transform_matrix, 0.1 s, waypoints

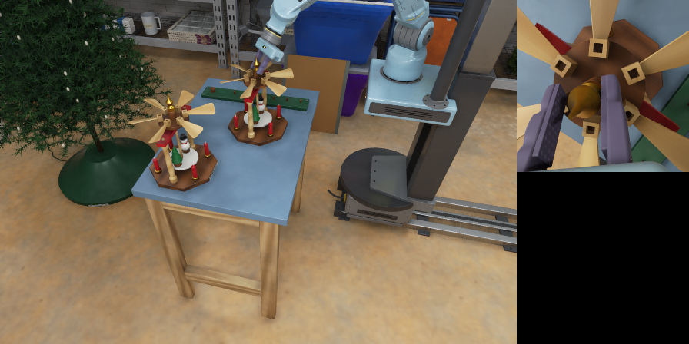R 565 396 1004, 41 38 -83, 69 -72 0, 30. Base. Camera 261 1422 1580, 20 -68 -71, -96 -27 -2
matrix: 0.598 0.691 0.406 0.565 0.574 -0.723 0.384 0.396 0.559 0.003 -0.829 1.004; gripper: 0.030
base: 0.000 0.000 0.000

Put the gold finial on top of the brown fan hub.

matrix: 0.598 0.691 0.406 0.566 0.574 -0.723 0.384 0.394 0.559 0.003 -0.829 1.011; gripper: 0.046
